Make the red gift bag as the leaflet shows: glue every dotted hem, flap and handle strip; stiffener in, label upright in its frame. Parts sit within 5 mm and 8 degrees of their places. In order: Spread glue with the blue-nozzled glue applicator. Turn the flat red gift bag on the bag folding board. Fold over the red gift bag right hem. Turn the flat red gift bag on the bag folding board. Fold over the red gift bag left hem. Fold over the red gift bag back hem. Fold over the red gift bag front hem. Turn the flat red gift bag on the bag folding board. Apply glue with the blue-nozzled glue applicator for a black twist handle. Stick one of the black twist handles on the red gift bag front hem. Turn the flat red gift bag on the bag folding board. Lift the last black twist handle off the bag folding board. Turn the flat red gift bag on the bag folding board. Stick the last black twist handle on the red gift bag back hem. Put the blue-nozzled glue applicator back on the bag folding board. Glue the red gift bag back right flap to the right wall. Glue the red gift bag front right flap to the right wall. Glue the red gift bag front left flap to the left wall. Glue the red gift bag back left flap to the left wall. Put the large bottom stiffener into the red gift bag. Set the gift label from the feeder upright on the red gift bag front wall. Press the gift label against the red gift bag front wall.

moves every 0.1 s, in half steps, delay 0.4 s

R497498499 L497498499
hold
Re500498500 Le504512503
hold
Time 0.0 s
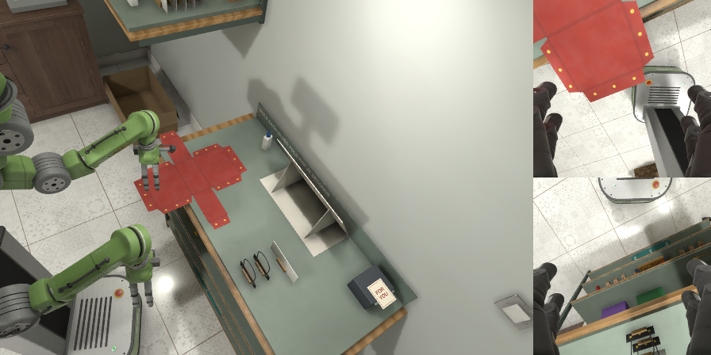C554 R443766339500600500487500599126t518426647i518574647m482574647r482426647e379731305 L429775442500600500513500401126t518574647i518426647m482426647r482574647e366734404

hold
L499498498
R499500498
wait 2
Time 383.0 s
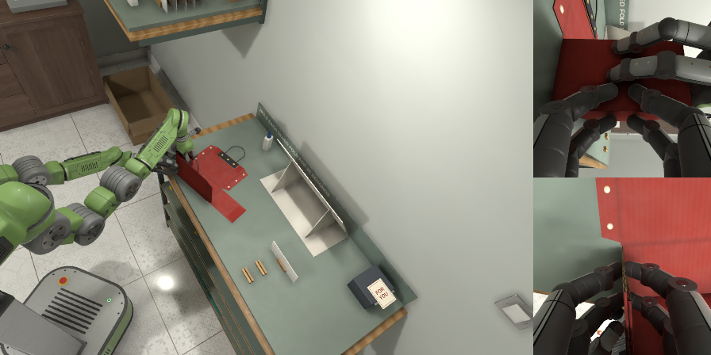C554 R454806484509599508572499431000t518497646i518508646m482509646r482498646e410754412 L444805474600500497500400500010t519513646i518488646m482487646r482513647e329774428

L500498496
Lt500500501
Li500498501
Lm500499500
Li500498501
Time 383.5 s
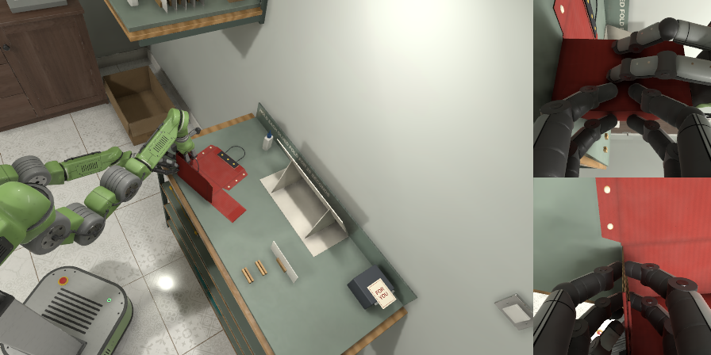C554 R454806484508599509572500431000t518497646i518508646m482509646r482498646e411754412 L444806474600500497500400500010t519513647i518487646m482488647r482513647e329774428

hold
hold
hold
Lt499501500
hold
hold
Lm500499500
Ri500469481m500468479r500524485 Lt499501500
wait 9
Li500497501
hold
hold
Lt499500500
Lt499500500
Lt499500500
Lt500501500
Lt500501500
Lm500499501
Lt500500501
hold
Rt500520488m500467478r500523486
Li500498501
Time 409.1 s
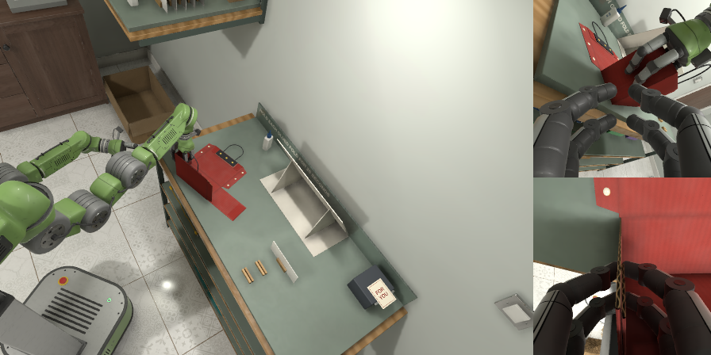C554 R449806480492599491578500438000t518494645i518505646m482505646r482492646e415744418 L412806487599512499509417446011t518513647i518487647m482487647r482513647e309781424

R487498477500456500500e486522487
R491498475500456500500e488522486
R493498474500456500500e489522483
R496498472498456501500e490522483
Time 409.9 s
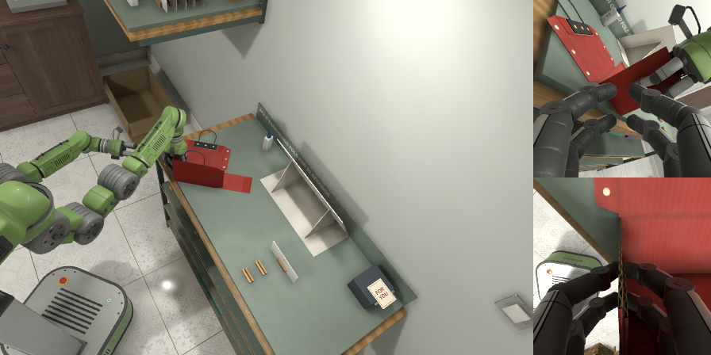C554 R444806473499599488600500494000t518494645i518505646m482505646r482492646e409754412 L412806486599512499509417446011t518513647i518487647m482487647r482513647e309782424

R509498479499456498500e498504488
R511498483499456498500
R512500484500456500500
R513498490500456500500e504508495
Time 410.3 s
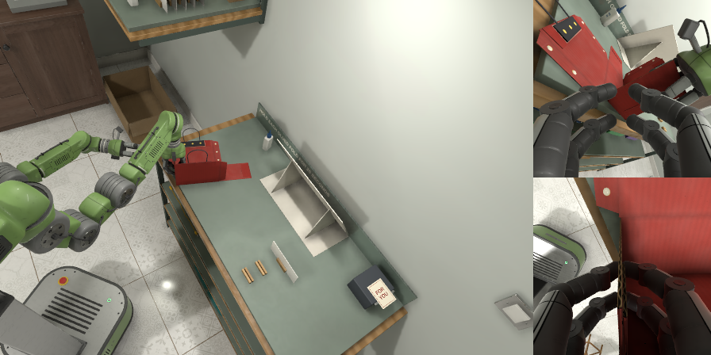C554 R444806467503599489597500526000t518494645i518505646m482505646r482492646e407759407 L412806486599512499509417446011t518513647i518487647m482487647r482513647e309781424

R513500495498456501500e503504498
R515498498500460500500
R514498501500464500500
R514496504500468500500i500471482m500470480r500530482
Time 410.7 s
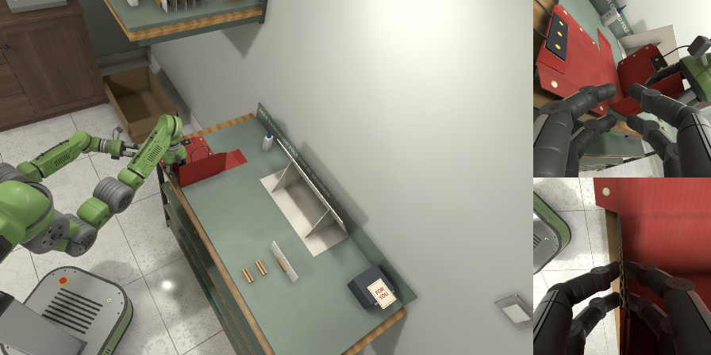C554 R447806463507599490583500556000t518494645i518505646m482505646r482492646e406761404 L412806486599512499509416446011t518513647i518487647m482487647r482513647e309781424

R509498504500474500500
R506498503500484500500
R503498501502492499500
hold
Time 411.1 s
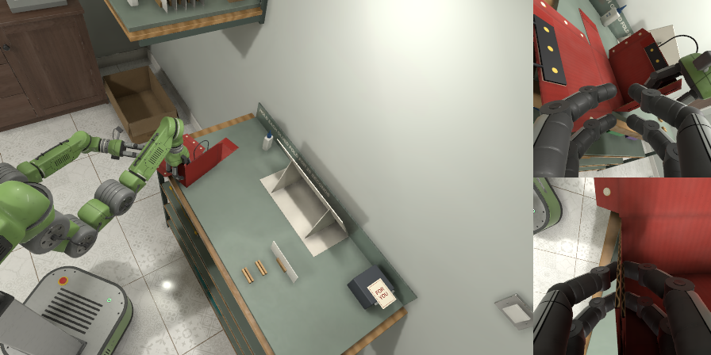C554 R451806463509599492563500578000t518494645i518505646m482505646r482492646e407762403 L412806486599512499509417446011t518513647i518487647m482487647r482513647e309781424

R496498497500500500500
hold
hold
R497502499 L475482505494498501500
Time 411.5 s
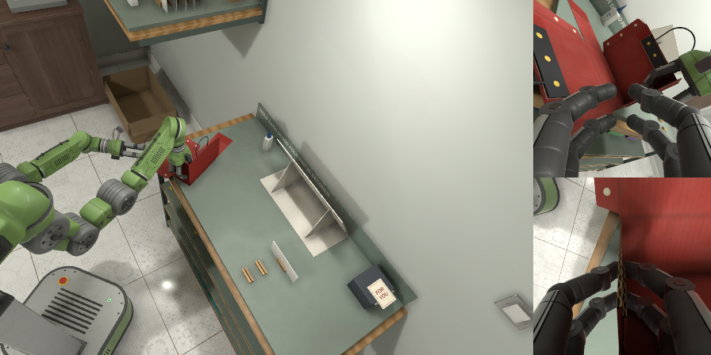C554 R453806464510599494551500586000t518494645i518505646m482505646r482492646e408763404 L412806487599512499509417446011t518513647i518487647m482487647r482513647e309781424

R497504499 L448470513484492500500
R496502497 L428484522467482493500
R496504497 L424516528452474488500
L441556530448468481500
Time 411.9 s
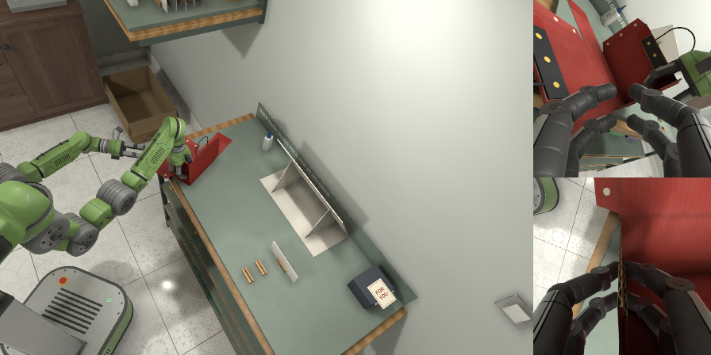C554 R453806464510599494551500586000t518494645i518505646m482505646r482492646e408763404 L412806486599512499509417446011t518513647i518487647m482487647r482513647e309781424

L465584528451468477500
L487594521460472481500
L503584514472480486500
R498504497 L520576498486490492500
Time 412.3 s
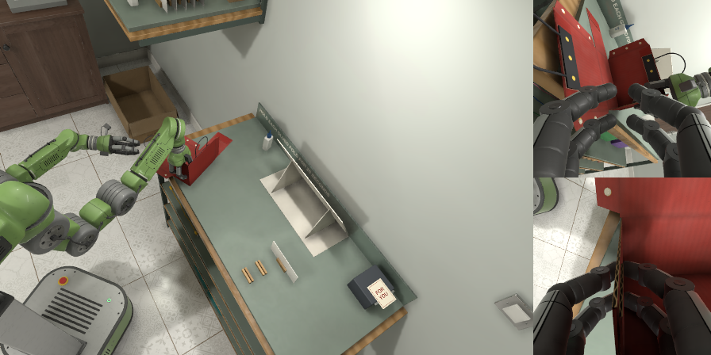C554 R453806464510599494551500586000t518494645i518505646m482505646r482492646e408763404 L398804491599509508511406467011t518513647i518487647m482487647r482513647e301783419

L532564484496496497500
L544544471
L550524466e529498502
L551504465e525496495
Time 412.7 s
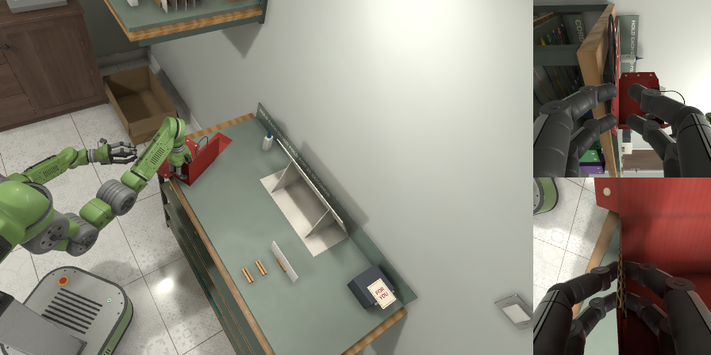C554 R453806464510599494551500586000t518494645i518505646m482505646r482492646e408763404 L394822497597500526501400498011t518513647i518487647m482487647r482513647e302789419

L549488468e519498489
Re501504502 L535466476e504496479
L524444485
L522432486
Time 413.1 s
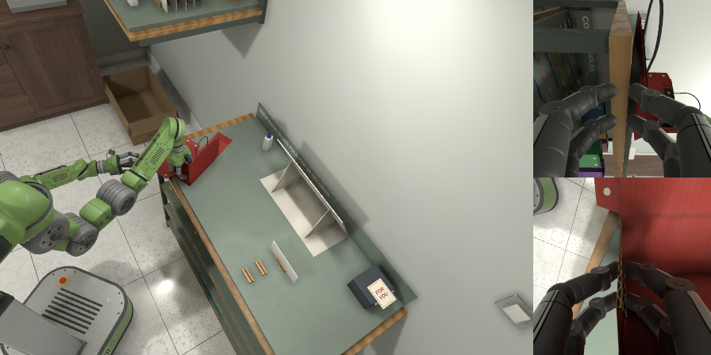C554 R453806464510599494551500586000t518494645i518505646m482505646r482492646e408763404 L403832492596499528499400500011t518513647i518487647m482487647r482513647e307790421

L526430481
L535432476
L544438471
L551450467
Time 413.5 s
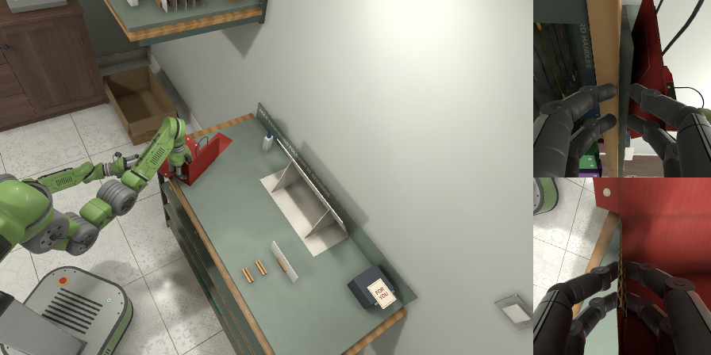C554 R453806464510599494551500586000t518494645i518505646m482505646r482492646e408764404 L411826487596500528500400500011t518513647i518487647m482487647r482513647e309789417

Rt500520488i500471483m500470479 L554460465
L552472466
L547482469r500501500
L539492471
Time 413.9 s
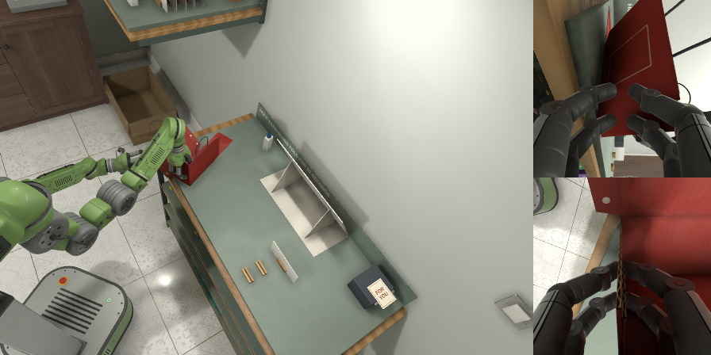C554 R453806464510599494551500586000t518494645i518505646m482505646r482492646e408764404 L419812482596500528500400500011t518513647i518487647m482487647r482513647e309786412

L535494476
L531498481
L525496484
L521498488
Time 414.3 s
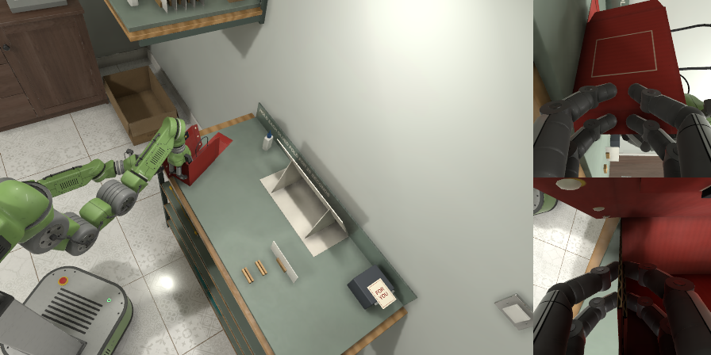C554 R453806464510599494551500586000t518494645i518505646m482505646r482492646e408764404 L430806475596500528500400500011t518513647i518487647m482487647r482513647e313785410

L518496495
L512498500
L506498503m500499500
L505498504
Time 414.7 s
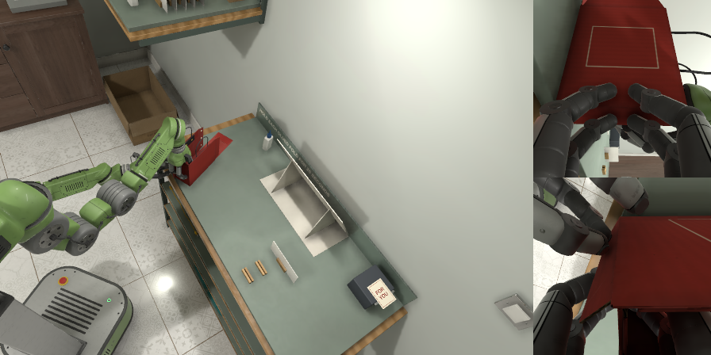C554 R453806464510599494551500586000t518494645i518505646m482505646r482492646e408764404 L437806471596500528500400500011t518513647i518487647m482488647r482513646e317785410

L504498503
hold
Lr500499500
hold
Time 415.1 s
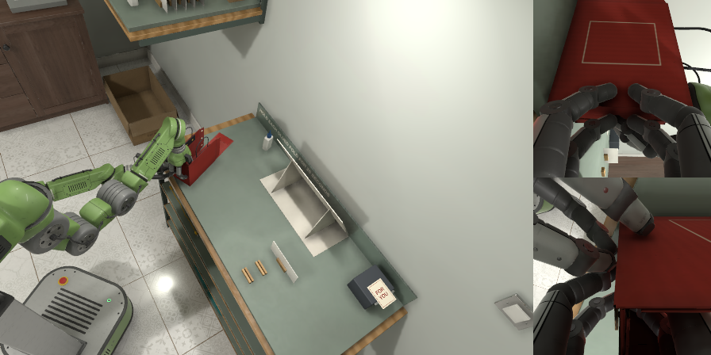C554 R453806464510599494552500586000t518495645i518506646m482505646r482492646e408764404 L440805471596500528500400500010t519513647i518487646m482487647r482513647e319784411

Li500500501
hold
Lr500499501
Lt500500499
hold
Li500499500r500499500
hold
Lt500500501
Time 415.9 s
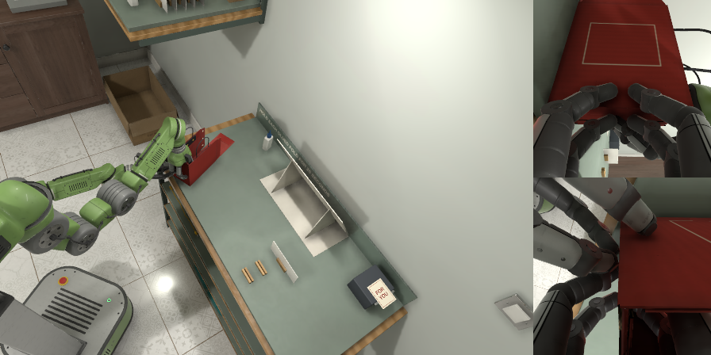C554 R453806464510599494552500585000t518495645i518506646m482505646r482492646e408764404 L440805471596500528500400500010t519513646i518487647m482487646r482513647e319784411

hold
hold
hold
hold
hold
Rt500519489r500530483
hold
hold
hold
Lm500500501
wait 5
Lt500500499
hold
Lm500499500
hold
Lt500500501
hold
hold
hold
Li500499501
hold
hold
Lt500500499m500499500
hold
hold
Li500498500r500500499
hold
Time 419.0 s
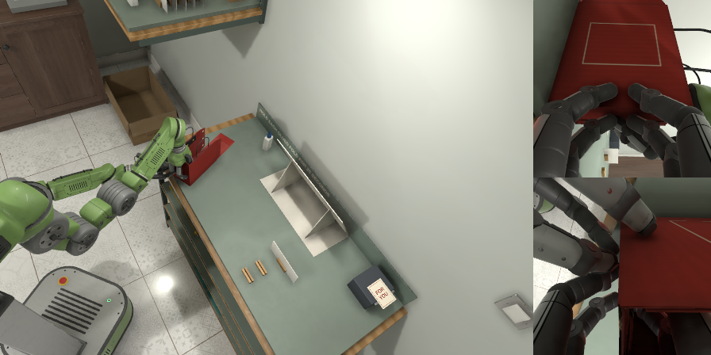C554 R453806464510599494552500585000t518495645i518506646m482505646r482492646e408764404 L441805471596500528500400500010t519513646i518487647m482487646r482513647e319784411

hold
Lt500500501i500498501m500500501
Lr500500501
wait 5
Lm500499500
hold
hold
Lr500501500
hold
hold
hold
Lm500499501
Lt500500499i500499501
Lr500501501
hold
Lm500498501
Lt500500501
hold
hold
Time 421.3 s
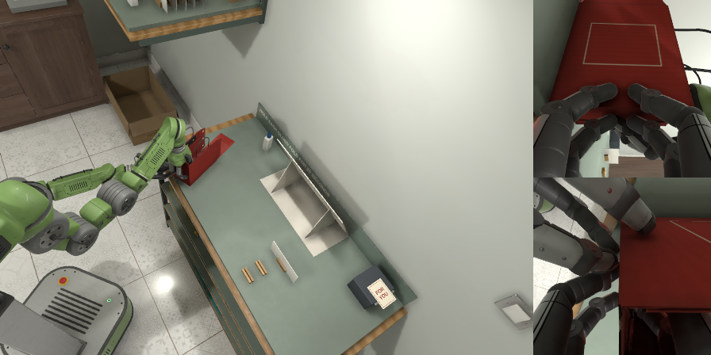C554 R453806464510599494552500585000t518495645i518506646m482505646r482492646e408764404 L441806471596500528500400500010t519513647i518487647m482487647r482513647e319784411

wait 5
Lm500497500
hold
Ri500470481m500470479
Li500499500
hold
Lm500500501
hold
Lm500501501
Lr500502500
hold
hold
Lr500499500
Lm500501500r500499500
hold
hold
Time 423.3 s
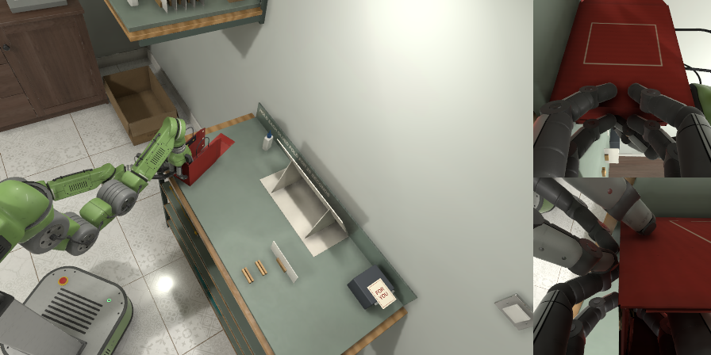C554 R453806464510599494552500585000t518495645i518506646m482505646r482492646e408764404 L441806471596500528500400500010t519513647i518487647m482486647r482514647e319784411

hold
Lt500500499
Lr500499500
hold
hold
Lt500500501
hold
Lm500501499
hold
Li500499501
hold
Lt500501500m500500501
Lm500499501
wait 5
Lr500501500
hold
Lm500499500
hold
hold
hold
Lm500498501
Li500499500r500501501
Li500500499
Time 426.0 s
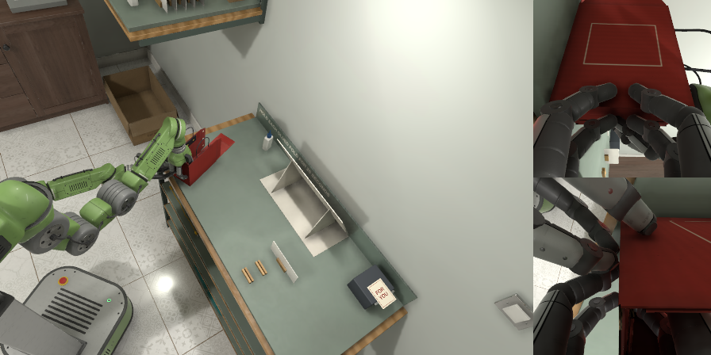C554 R453806464510599494552500585000t518495645i518506646m482505646r482492646e408764404 L441806471596500528500400500010t519513647i518487646m482487646r482512646e319784411

Li500500499
Li500501500
Li500500501
hold
Lt500499500
Lr500502501
hold
hold
hold
hold
Lt500501500
Li500499500
hold
Lr500503501
hold
hold
hold
hold
hold
hold
hold
hold
Lm500498501
Li500499501
Lr500504501
hold
hold
hold
hold
hold
hold
Li500498501r500502501
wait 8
Lr500502501
hold
Li500498500
Lr500501501
hold
hold
Lr500502500
Lm500498500
hold
hold
Rt500518489i500469480 Lr500501501
Li500499501
Lt500499500
Lm500499501
hold
Lm500500501
Lt500501500i500499501
hold
hold
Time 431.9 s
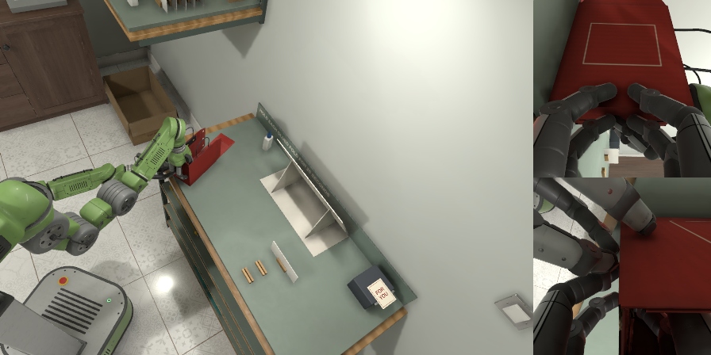C554 R453806464510599494552500585000t518495645i518506646m482505646r482492646e408764404 L441806471596500528500400500010t519513647i518487647m482486647r482513647e319784411

hold
hold
Lm500501500
Lm500501500r500500501
Li500499500r500499500
Lr500499500
hold
hold
hold
hold
Lm500501499r500500499
hold
hold
hold
hold
hold
hold
Lr500499501
Li500499501
Lm500500501
hold
hold
hold
hold
Lm500499500
Lr500501500
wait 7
Li500500499
hold
Lm500498500
Li500500501
Li500500501
R494500497 L495496498m500499501
R494498497 L486496496
R495496498 L478494494
R496496497 L467494491m500501500
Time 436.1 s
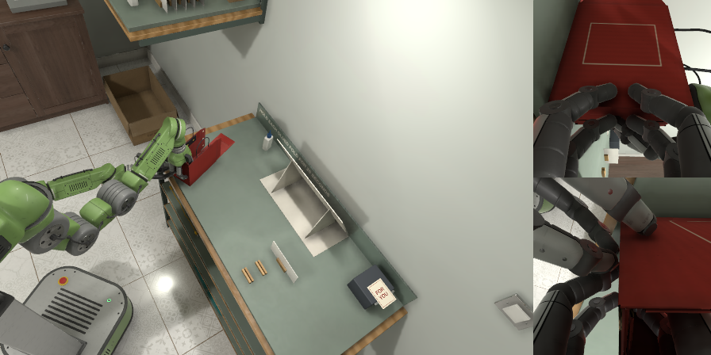C554 R453806464510599494552500585000t518495645i518506646m482505646r482492646e408764404 L441805471596500528500400500010t519513647i518487646m482487646r482513646e319784411

L458490487
L456486486
L470488491
hold
